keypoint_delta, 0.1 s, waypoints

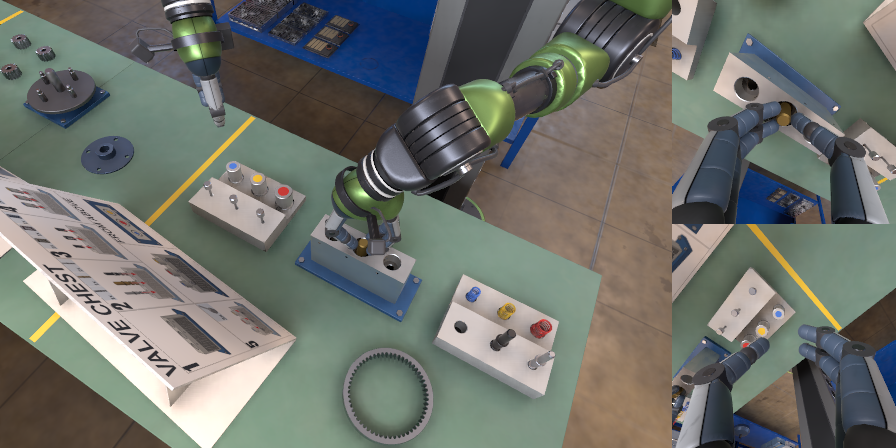R -173 455 502, -1 100 3, -35 -3 94, 32, tips 0 -25 145, 12 24 147, -12 24 147. L 62 529 305, 5 100 0, -100 5 -1, 11, tips 0 16 145, 12 -12 147, -12 -12 147. Base. Camera 1490, 3 84 53, 100 -4 0

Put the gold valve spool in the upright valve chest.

R500500500502500495499500504t500500500i500500500m500500500 L500500500494500499506499499t500503500i500497500m500497500 B500499500
